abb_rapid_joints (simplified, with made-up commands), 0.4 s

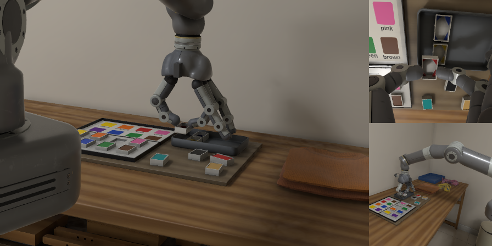R joints -29 68 -27 47 3 81 59, 775 243 62, 3 0 -100, 29 -96 1, 20, tips 0 -24 158, 30 103 172, 0 19 160, -30 108 170. Torso joints 745. Camera -237 -502 374, 78 58 -24, 60 -80 6
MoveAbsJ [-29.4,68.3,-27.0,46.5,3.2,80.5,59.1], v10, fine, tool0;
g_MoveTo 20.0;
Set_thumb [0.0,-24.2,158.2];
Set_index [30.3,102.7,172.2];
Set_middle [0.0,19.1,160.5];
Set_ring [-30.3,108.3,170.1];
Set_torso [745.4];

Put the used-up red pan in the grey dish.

MoveAbsJ [-20.0,77.6,-27.3,27.0,0.5,89.8,54.2], v200, fine, tool0;
g_MoveTo 5.0;
Set_thumb [0.0,-21.4,156.8];
Set_index [30.3,103.4,172.0];
Set_middle [0.0,13.6,158.4];
Set_ring [-30.3,112.9,166.8];
